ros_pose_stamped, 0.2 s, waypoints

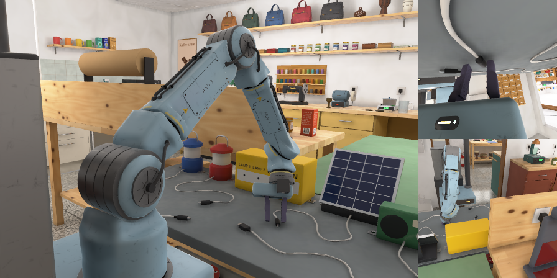R 487 -89 21, -45 -28 -85, 55 -84 -2, 30. Base. Camera -252 -448 379, 76 63 -18, 64 -77 2
pose: {position: {x: 0.4867, y: -0.0885, z: 0.0206}, orientation: {x: 0.920, y: 0.278, z: -0.267, w: 0.072}}
gripper: {position: 0.0299}
base: {forward: 0.0000, left: 0.0000, turn_left: 0.000}

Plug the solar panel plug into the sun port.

pose: {position: {x: 0.4857, y: -0.0884, z: 0.0158}, orientation: {x: 0.919, y: 0.280, z: -0.267, w: 0.072}}
base: {forward: 0.0000, left: 0.0002, turn_left: 0.000}
